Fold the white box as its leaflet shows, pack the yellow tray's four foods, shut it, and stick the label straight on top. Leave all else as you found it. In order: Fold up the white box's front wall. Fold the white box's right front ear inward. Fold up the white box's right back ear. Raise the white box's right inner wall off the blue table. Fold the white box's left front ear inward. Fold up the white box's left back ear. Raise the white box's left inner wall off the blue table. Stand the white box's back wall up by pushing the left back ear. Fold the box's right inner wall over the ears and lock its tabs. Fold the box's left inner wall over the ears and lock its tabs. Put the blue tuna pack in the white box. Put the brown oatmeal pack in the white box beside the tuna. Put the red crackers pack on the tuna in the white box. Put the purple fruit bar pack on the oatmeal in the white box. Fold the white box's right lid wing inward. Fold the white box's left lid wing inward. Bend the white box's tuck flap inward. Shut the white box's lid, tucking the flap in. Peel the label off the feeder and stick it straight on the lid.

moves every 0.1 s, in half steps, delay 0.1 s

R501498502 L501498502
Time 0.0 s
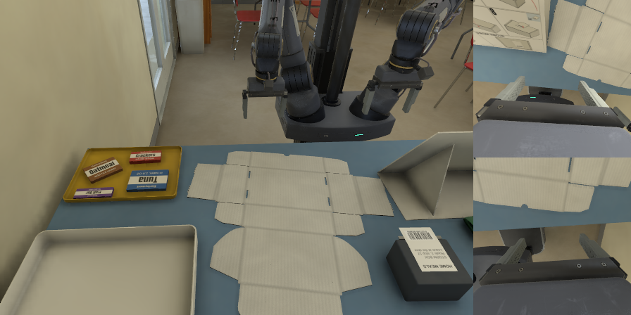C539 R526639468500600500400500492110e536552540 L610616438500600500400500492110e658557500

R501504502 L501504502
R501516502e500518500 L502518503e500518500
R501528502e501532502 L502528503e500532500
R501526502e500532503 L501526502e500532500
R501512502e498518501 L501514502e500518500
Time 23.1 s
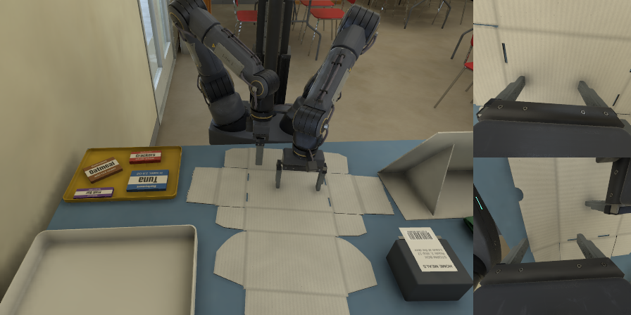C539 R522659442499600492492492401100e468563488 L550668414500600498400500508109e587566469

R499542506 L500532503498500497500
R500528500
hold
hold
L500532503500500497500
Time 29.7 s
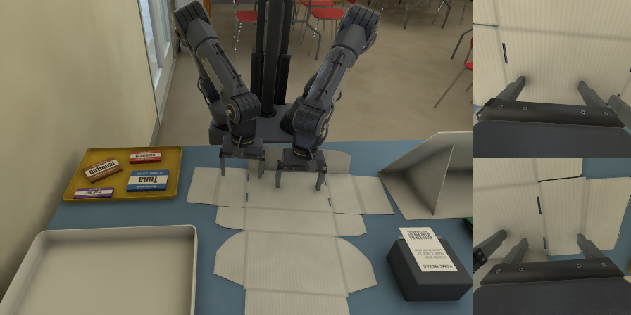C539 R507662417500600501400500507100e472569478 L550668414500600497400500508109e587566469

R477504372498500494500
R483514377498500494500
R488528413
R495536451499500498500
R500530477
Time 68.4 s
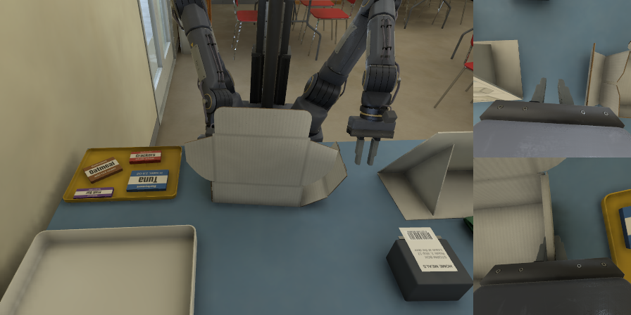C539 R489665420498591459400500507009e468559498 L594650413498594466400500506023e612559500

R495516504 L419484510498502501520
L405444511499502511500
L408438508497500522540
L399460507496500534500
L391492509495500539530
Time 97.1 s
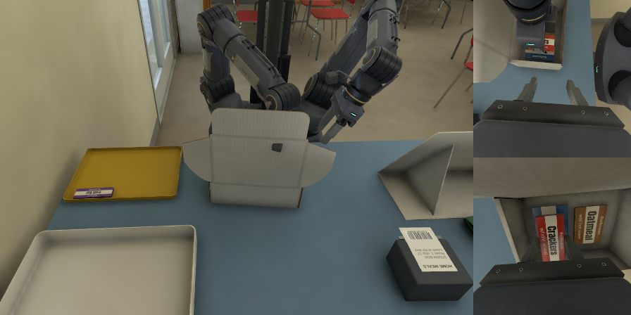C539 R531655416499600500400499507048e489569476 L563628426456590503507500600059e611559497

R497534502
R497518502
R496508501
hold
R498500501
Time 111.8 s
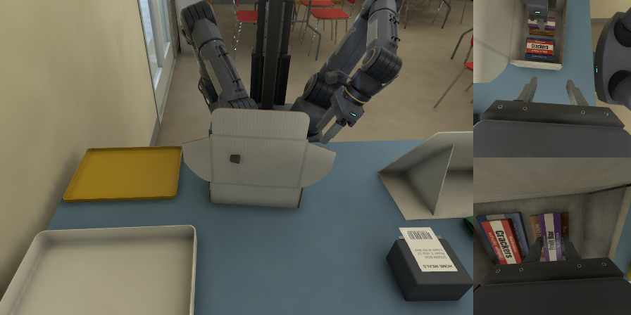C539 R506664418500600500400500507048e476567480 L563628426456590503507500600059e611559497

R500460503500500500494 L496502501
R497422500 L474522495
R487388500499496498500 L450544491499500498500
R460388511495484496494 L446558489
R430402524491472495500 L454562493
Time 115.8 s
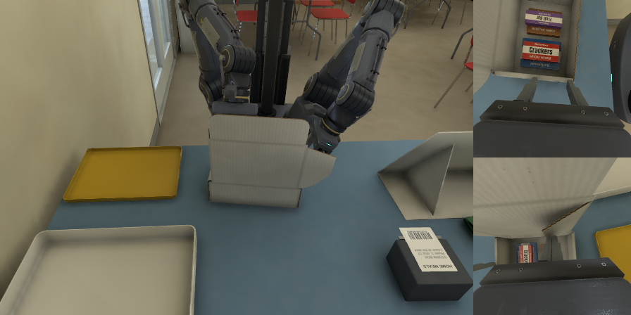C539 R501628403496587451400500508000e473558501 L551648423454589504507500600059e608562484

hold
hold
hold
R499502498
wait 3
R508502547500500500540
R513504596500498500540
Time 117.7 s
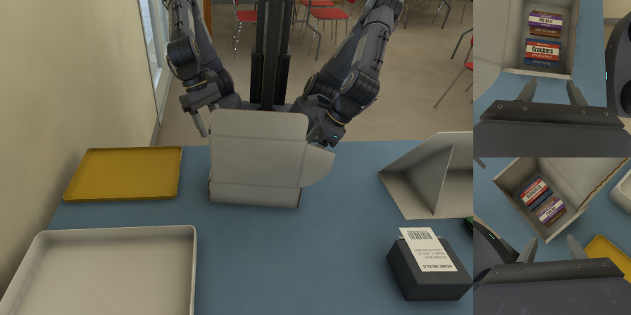C539 R486633434537590476446500416060e458558523 L558637422457590502501498600059e609560490

R500544467498410501500 L572408452512448493500
R502554470500436500500 L549416426514448489500
R502558486500468500500e514510436 L533428406514454489460
R502544499498490501500 L514464393511478494467
R501530502 L499496382506504501500
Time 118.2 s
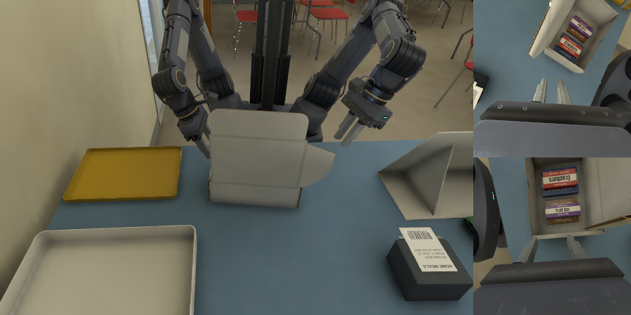C539 R486645428544590497491501400060e461560503 L571618404464593496462489592019e608561486

R498526501 L478532393502520506500
R500530503 L457552415500526510500
R498528504 L445554454499520511500
R498528504 L448546498499508508500
L467524536
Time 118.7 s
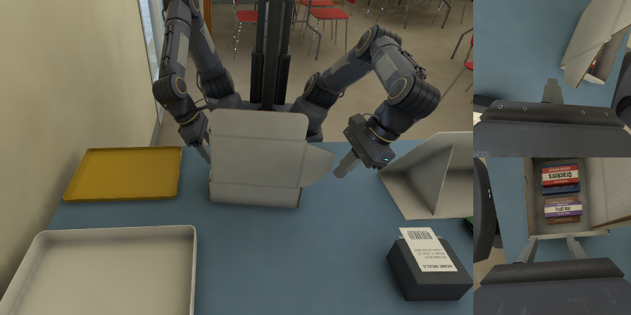C539 R486648428545589496491500400060e461560500 L561628383457590504478485596000e599576458

L491504557
L501496567
L500500568e514464560
L492500562
L482498552498500501500
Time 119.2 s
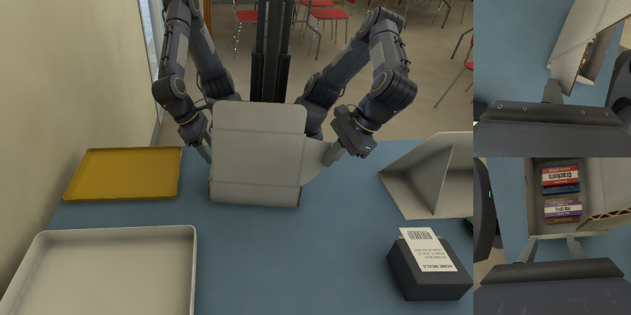C539 R486648428546589496491500400060e461561500 L560630398457590503477486596000e603568470

L465492543496486501500
R501528504 L449488535494466499500
L435486517494446502500
L424484500493428508500
L426488479492420506500
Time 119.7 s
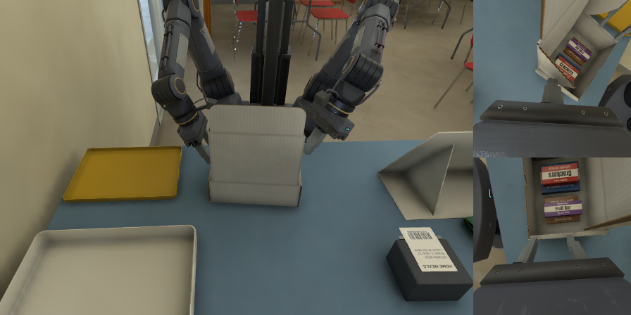C539 R486649428545589496492500400060e461561500 L547628406458589485449490585000e603561484

L429494461490416500500
L435502449492416496500
L446508440494420495500
L462514438495430494500
L479516450495452491500
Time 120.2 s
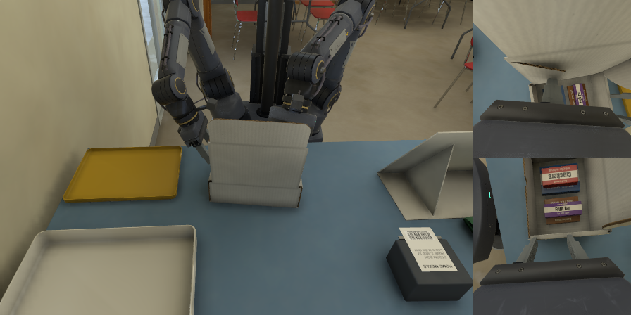C539 R486649428546589496491500400060e461561500 L531628394484588455404496527000e586559484

L496508485497472492500
L513490543498488497500
L521484567
L515490542
L504498512
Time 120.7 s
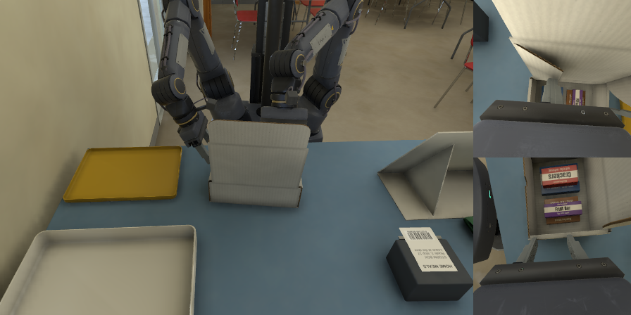C539 R486649428546589496491500400060e461561500 L532627399496587451400500509000e579558487

hold
hold
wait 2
L499500498
hold
L499500498
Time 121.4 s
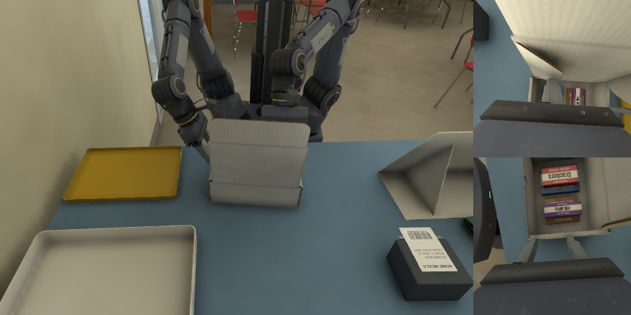C539 R486649428546589496491500400060e461561500 L532627399496587452400500509000e580558488

hold
hold
L494476548500518490540
L487454594497536480540
L480440592495554471540
L476438567496568462540
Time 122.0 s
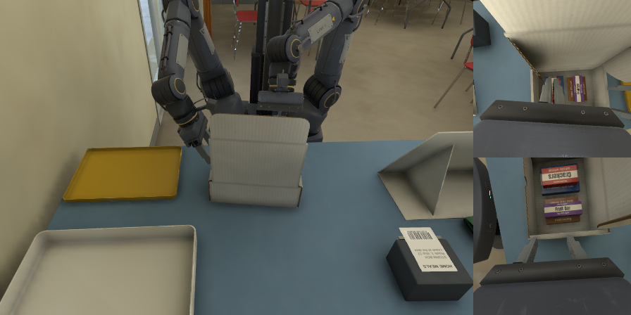C539 R486649428546589496491500400060e461561500 L529619413495587451406513532017e587555496

L474438535497574457540
L474442512497574457538
L473444501497576457500
L474446495495574458500
L473444488495574458500
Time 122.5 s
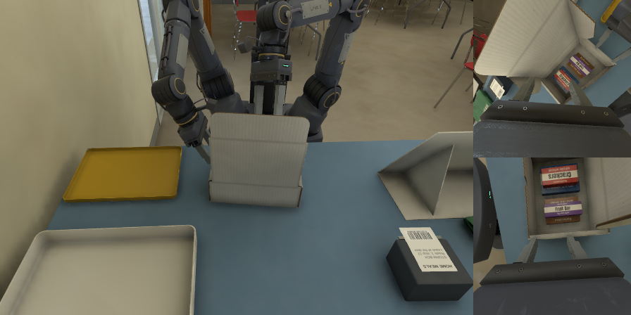C539 R486649428546589496491500400060e461561500 L522604417496587451460544581070e586556494

L470442475495572461500e463506478
L468446439497554470500e443514458
L466454407498532481500
L471476394501514492500
L476492400503504498500
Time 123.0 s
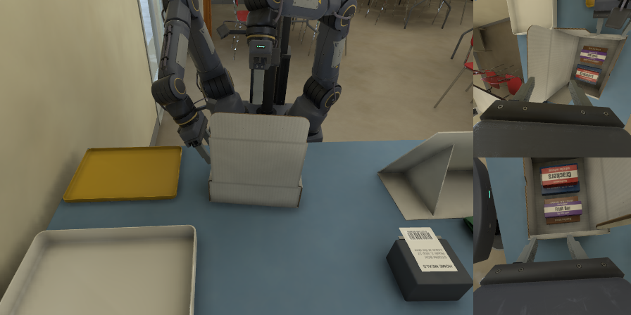C539 R486649428546589496491500400060e461560500 L514591402496587451507549587070e574559485

L484516421507500499500
L494544459510500500460
L499548483510500500460
L501532494507500499460
L500514500503500500460
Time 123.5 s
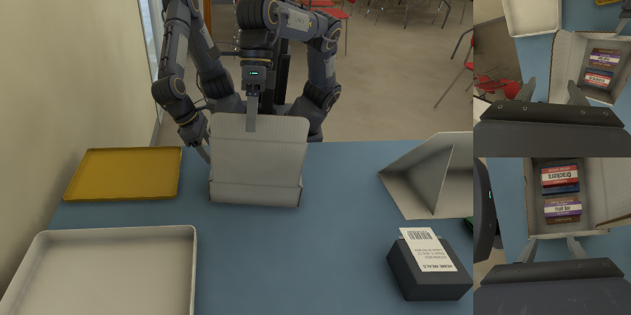C539 R486649428546589496491500400060e461560500 L511599388497591459509541591050e561570469

L500504503500500500460
L501500502500500500464
hold
hold
hold
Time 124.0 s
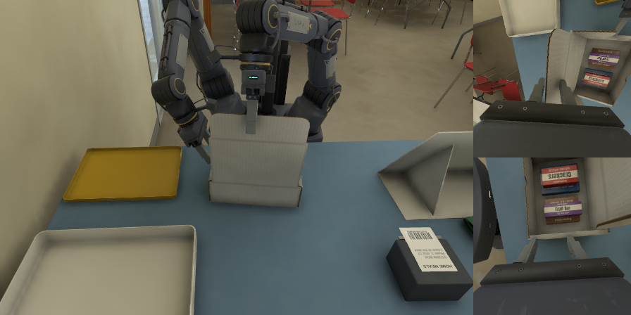C539 R486649428546589496491500400060e461560500 L511600388496591460509541591020e562570469

hold
hold
hold
L504496515488500501500
L504500532481500502500
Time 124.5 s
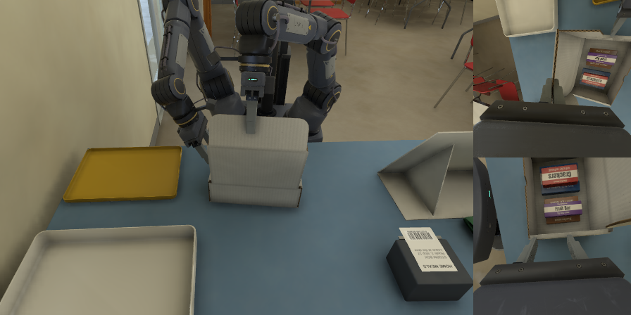C539 R486649428546589496491500400060e461560500 L511601389497592461509539592002e561571468

L505504529464500503500
L502510516451500502500
L504512512445500504500
L505516509444500503500
L505516506444498503500
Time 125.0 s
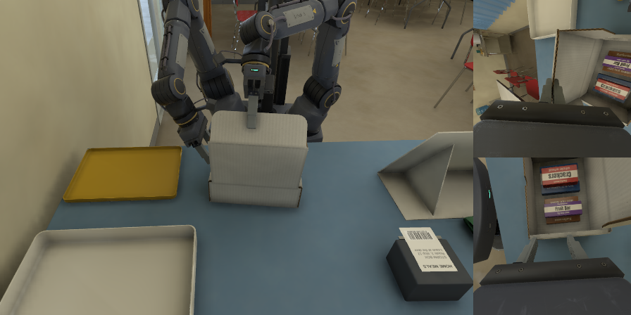C539 R486649428546589496491500400060e461561500 L512602395493569428506573569002e574558487

L504518505442498504500
L505518504447498503500e456496551
L504520502448498502500e441504541
L504520499451498502500
L505520496448496502500
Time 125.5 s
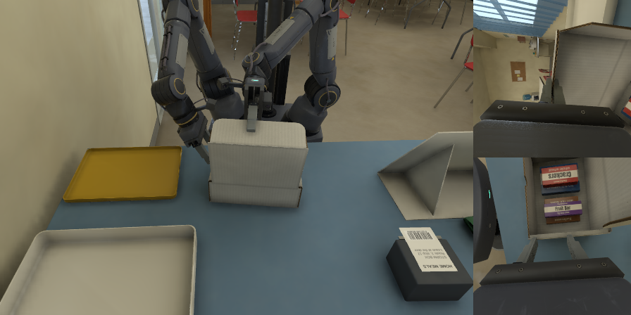C539 R486649428546589496491500400060e461561500 L512607397490518402501598517002e565557502

L506522495442496504500
L505514494464496503540
L508498497515496496540
L508486501551494494540
L507484499561496494540
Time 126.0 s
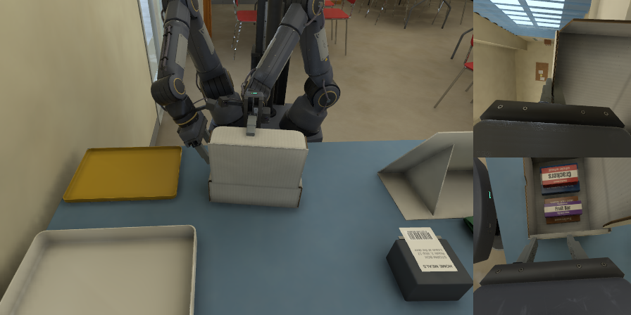C539 R486649428546589496491500400060e461561500 L512608398490509401501600509002e561558503

L507486492556496494540
L500484490550498496540e551494471
L497484492550500496540
L498504497561500494540
L491536505575500492537
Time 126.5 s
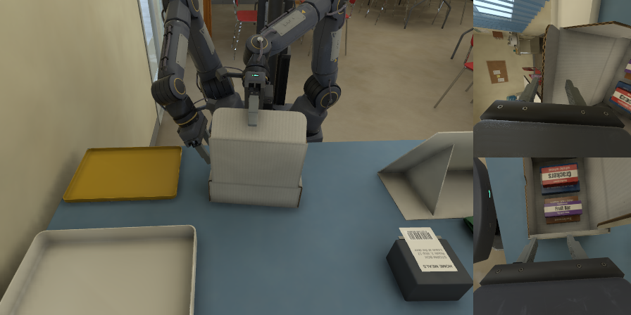C539 R486649428546589496491500400060e461561500 L512605396493552415504585552062e572556498

L486552508581502493500
L486538511576502494500
L487520513569502495500
L487508520562502495500
L484496551552500495500
